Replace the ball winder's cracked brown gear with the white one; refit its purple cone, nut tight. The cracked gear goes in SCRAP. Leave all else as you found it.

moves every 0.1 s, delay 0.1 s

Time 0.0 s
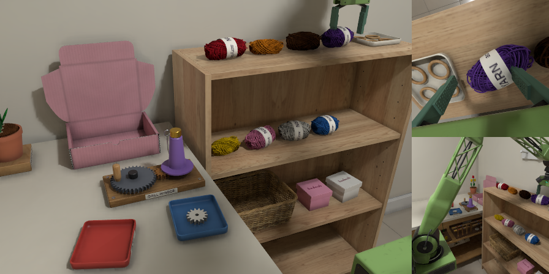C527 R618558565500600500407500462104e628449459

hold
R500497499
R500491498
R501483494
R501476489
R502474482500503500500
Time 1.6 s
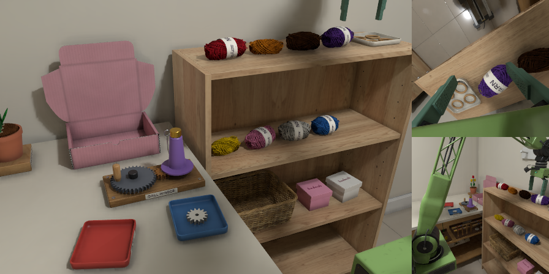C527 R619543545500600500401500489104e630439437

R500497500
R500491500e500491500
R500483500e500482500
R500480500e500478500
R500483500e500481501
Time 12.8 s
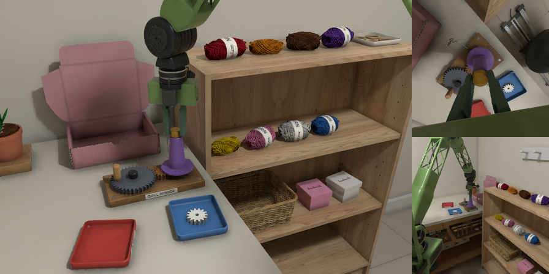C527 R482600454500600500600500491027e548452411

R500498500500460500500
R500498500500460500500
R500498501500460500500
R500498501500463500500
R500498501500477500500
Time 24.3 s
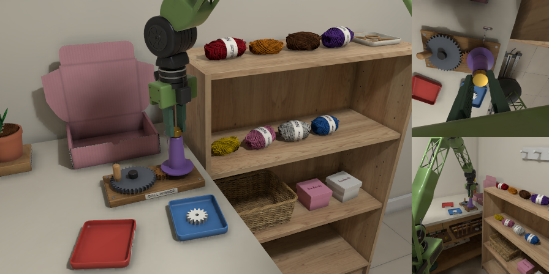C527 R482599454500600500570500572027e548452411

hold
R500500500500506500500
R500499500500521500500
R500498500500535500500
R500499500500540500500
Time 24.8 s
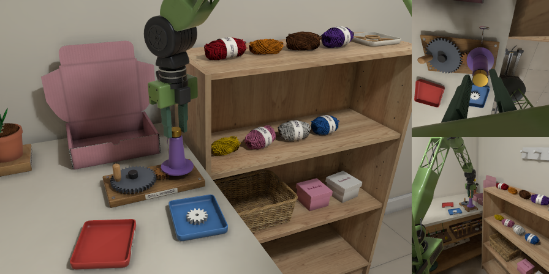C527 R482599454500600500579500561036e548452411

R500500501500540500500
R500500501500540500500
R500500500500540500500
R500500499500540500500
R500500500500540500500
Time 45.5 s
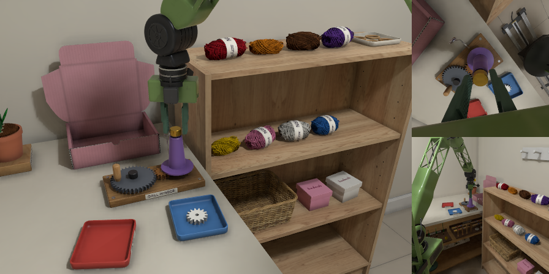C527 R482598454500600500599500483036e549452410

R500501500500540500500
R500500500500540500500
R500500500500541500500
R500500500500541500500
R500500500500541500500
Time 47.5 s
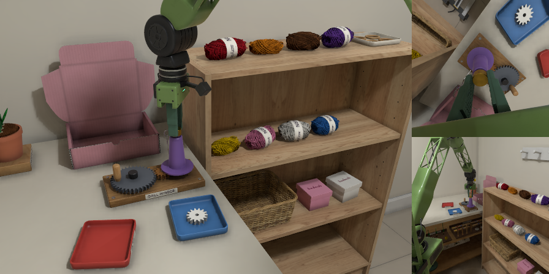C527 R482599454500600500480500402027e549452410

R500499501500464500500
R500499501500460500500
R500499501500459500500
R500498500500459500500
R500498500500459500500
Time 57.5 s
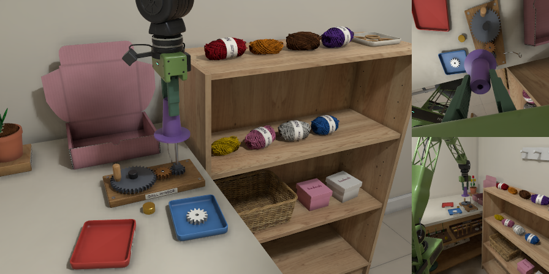C527 R481580439500600500464500593035e558442396

R497522451
R497523452
R497524452
R497526453
R498527454
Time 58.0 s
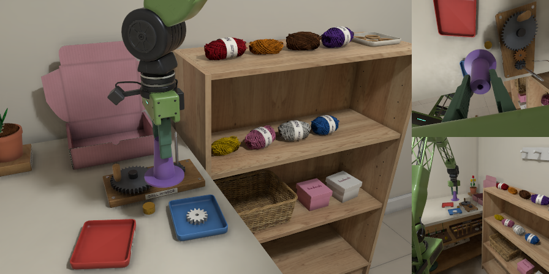C527 R479592412500600500464500593035e552443385

R498528456
R498530458
R497531463
R498528475
R499524487
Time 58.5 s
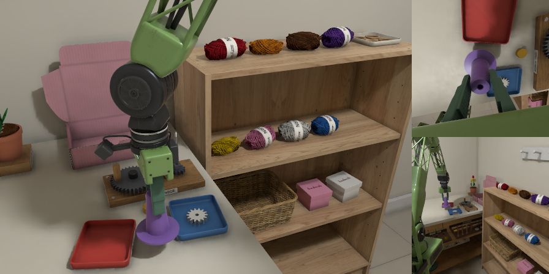C527 R477608389500600500464500593035e540448375

R500520495
R500516498
R500509500
hold
hold
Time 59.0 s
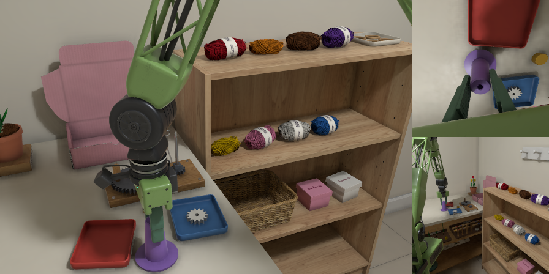C527 R476618385500600500464500593035e532454375

R500500500500500500517
hold
hold
hold
R500498500
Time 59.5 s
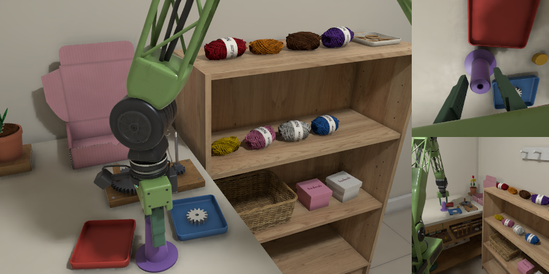C527 R477618385500600500464500593052e532454375

R500491500
R500482501
R500474502
R500471505500500500505
R499474518500500499500
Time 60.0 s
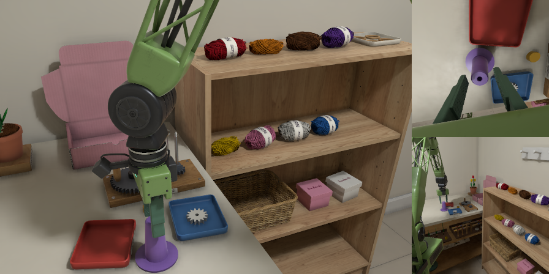C527 R477611386500600500464500593052e537450374

R498479533501500498500
R496487546501500497500
R496493552502499496500
R496500555502500496500
R496504555502500496500
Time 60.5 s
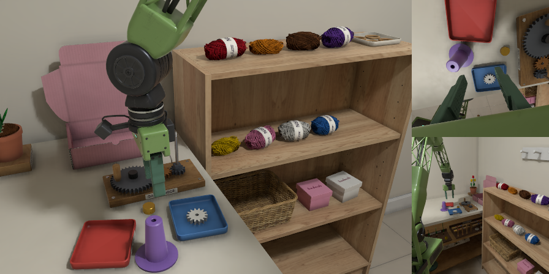C527 R476601405504600501463500593057e542448383

R496508555502500496500
R496511554502500497500
R497514553502500497500
R497517552502499497500
R496524546502499497500
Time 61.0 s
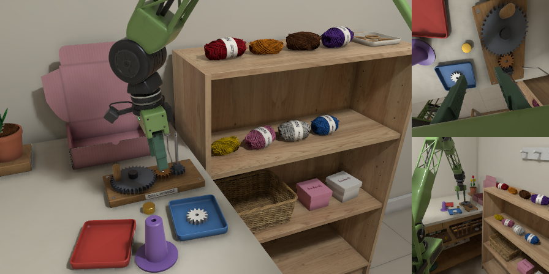C527 R474605434511599504463500593057e537456400

R497528538502500497500
R498529523
R499528510
R500524502
R500520500
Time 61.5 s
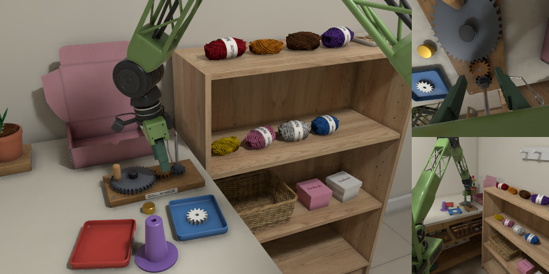C527 R473620451515599506463500593057e528468412

R500511499
hold
R500499500
hold
R500500500500500500460
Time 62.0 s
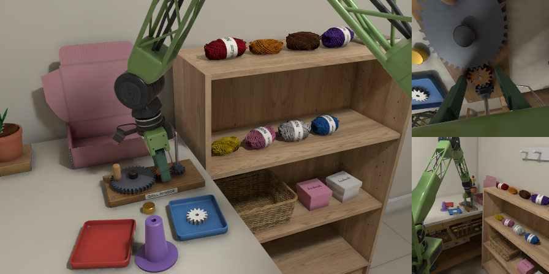C527 R473625451514599506463500593057e525471414

R500500500500500500460
R500500500500500500460
R500500500500500500460
R500500500500500500490
R500500500500500500490
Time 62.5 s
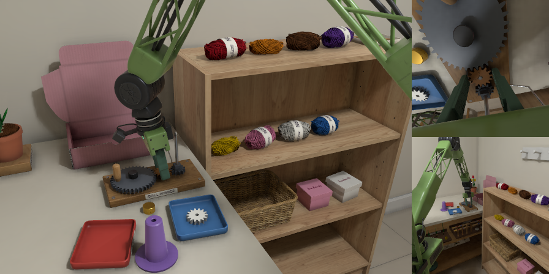C527 R473625451514599506463500593046e525471414

R500499500500500500490
R500492500
R500484499
R498480494
R494482487
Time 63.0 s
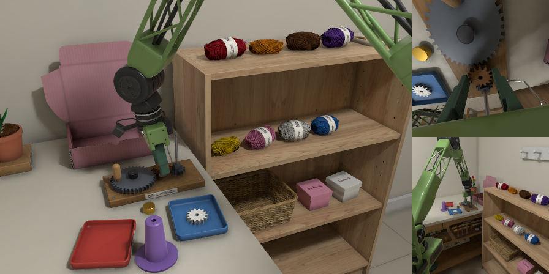C527 R473620450514599506463500593046e527468413

R489485474
R484488462
R481492454
R480496451
R479500450
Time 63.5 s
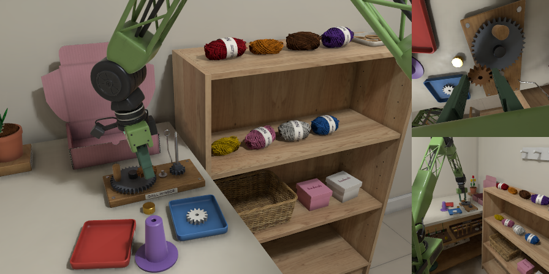C527 R465614432515599506463500593046e527464401

R479502450
R480505450
R480507451
R480511454
R483514459
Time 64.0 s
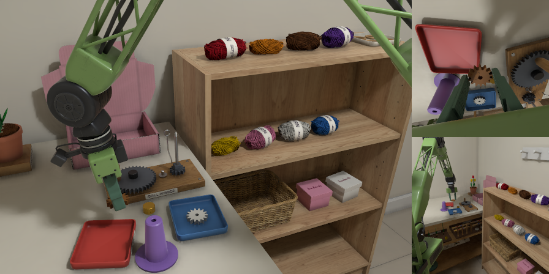C527 R453616406515599506463500593046e519466385

R488517470
R493517483
R497511493
hold
hold
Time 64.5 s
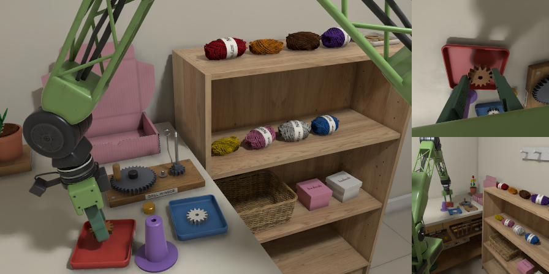C527 R449623394515599506463500593046e512472377

hold
R500507501
R500514501
R500517500
R500513500
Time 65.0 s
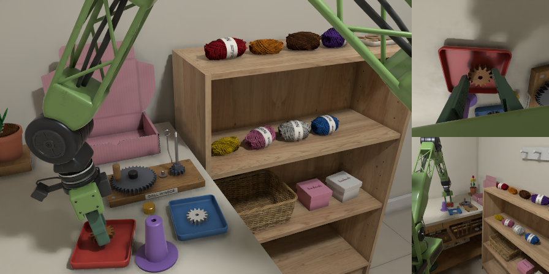C527 R449627395515599506463500593046e510473378

R500507500
hold
hold
R500500500
R500500500500500500510
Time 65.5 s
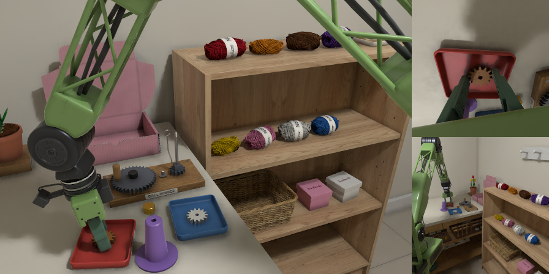C527 R449630395514599506463500593046e508475378

R500500500500500500509
hold
hold
R500499500
R500491500
R501482501500500500503
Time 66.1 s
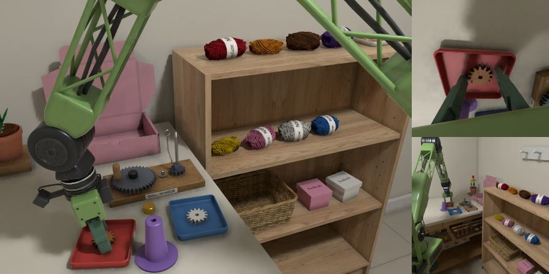C527 R449630395514599506463500593055e508475378

R508474503
R517473507500501500500
R530476513500503499500
R540482518500504499500
R546489520500504500500
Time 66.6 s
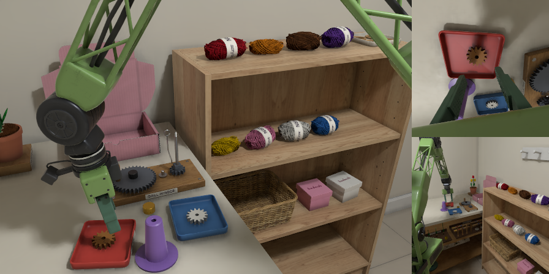C527 R456618398515599506465500594058e518466379

R548494521500504500500
R548500521500504499500
R548504521500504499500
R545509519500504500500
R540513517500504500500
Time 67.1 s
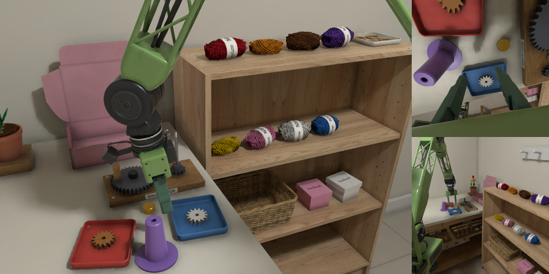C527 R482616408515599504472500596058e532456387

R528517512
R516517507500501499500
R506511502
hold
R500500500
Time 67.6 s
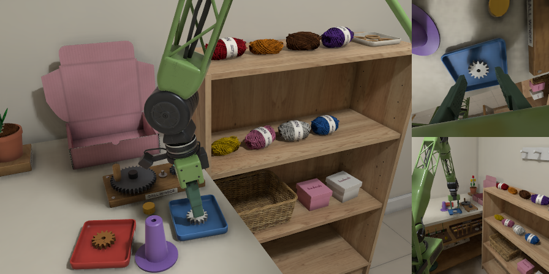C527 R495623414516599504476500597058e533457393

hold
R500501500
R501507498
R503514498
R502516499
R501514500
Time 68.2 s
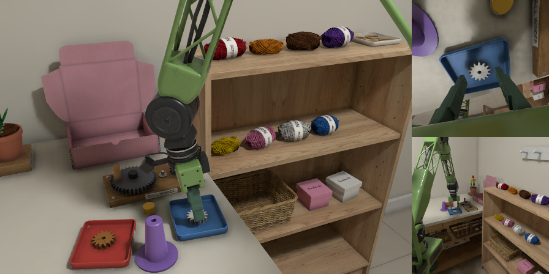C527 R496626413516599504476500597058e531459394

R500509500
hold
hold
hold
R500500500500500500460
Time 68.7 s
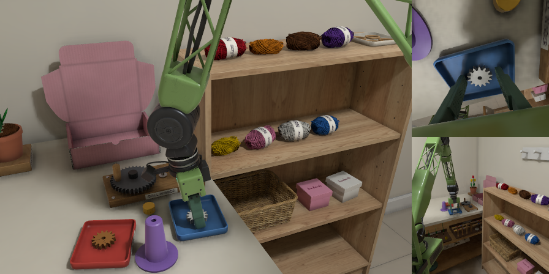C527 R496630413516599504476500597058e528461395

R500500500500500500460
R500500500500500500460
R500500500500500500460
R500500500500500500490
R500500500500500500490
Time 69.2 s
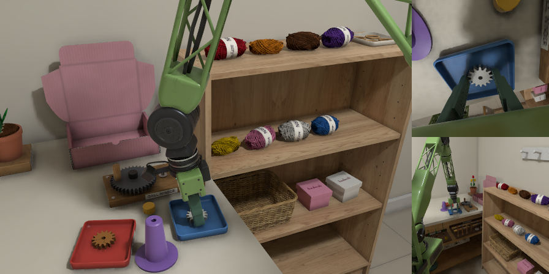C527 R496630413516599504476500597046e528461395

R500495500500500500490
R500486500
R497476504500499500500
R492469512500498500500
R485469524500498500500
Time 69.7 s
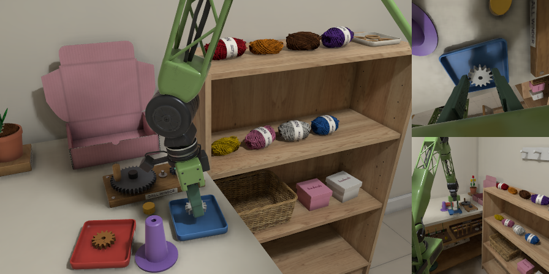C527 R495623415516599504475500597046e532458394

R479474535500497500500
R474482542500496500500
R472488544500496500500
R471495545501496500500
R472501545501496500500
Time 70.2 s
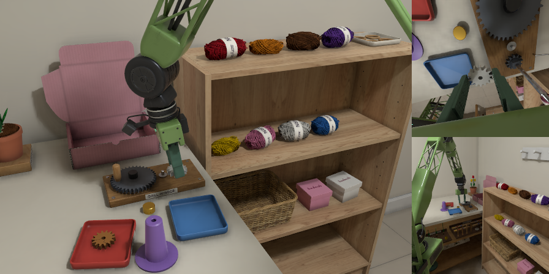C527 R482612435515599504469501595046e536457401

R475508538500496501500
R482515528500497501500
R490519516501498500500
R496520507
R499515501
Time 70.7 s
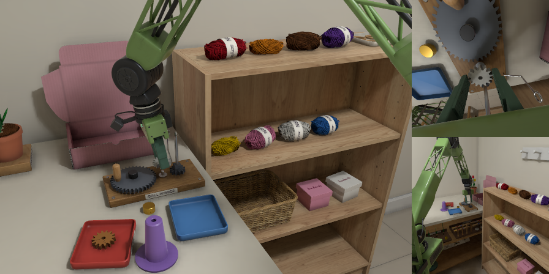C527 R473618451515599506464500593046e529466411

R500507500
hold
hold
hold
R500501499
R500503499
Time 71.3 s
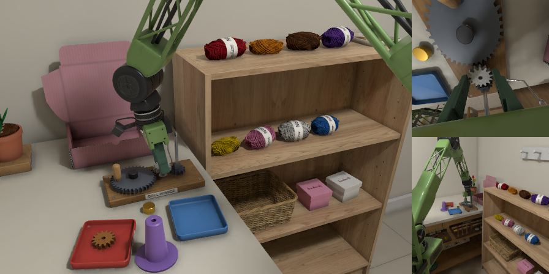C527 R473621451515599506464500593046e527469413

R500505500
R500505500
R500505500
R500505500
R500505500
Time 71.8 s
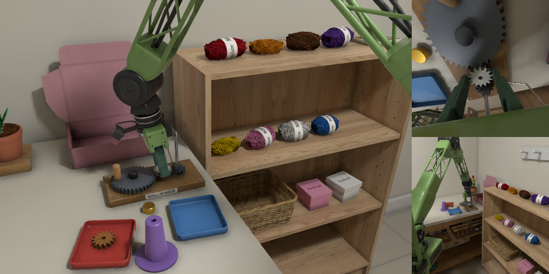C527 R473624451515599506464500593046e526470413

R500504500
R500503500
hold
R500500500
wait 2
R500500500500500501510
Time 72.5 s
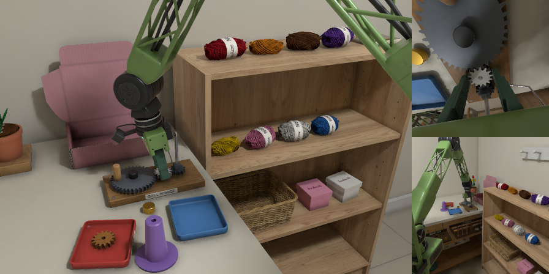C527 R473625450515599506464500593046e525471414

R500500500500500501509
hold
hold
R500495500
R500486500
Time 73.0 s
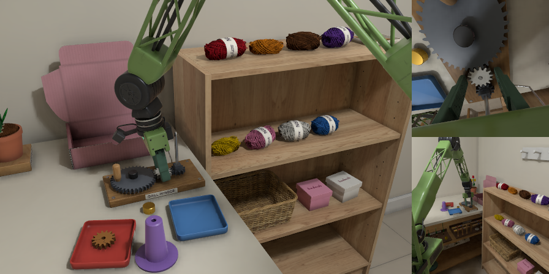C527 R473625450514599506464500593055e525471414

R501476495500500500503
R501471486
R502471472499500501500
R503474459499500503500
R504478451499500503500
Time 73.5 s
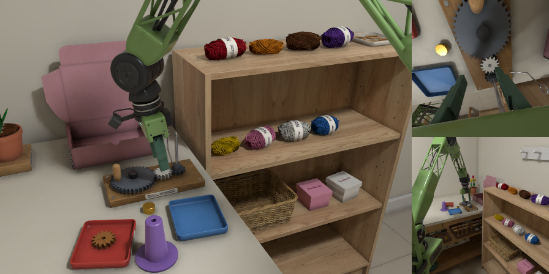C527 R473612442513599505464500593058e532462407

R503483448498500503500
R504487447498500503500
R504489446498500504500
R504492444498500504500
R504495445498500503500
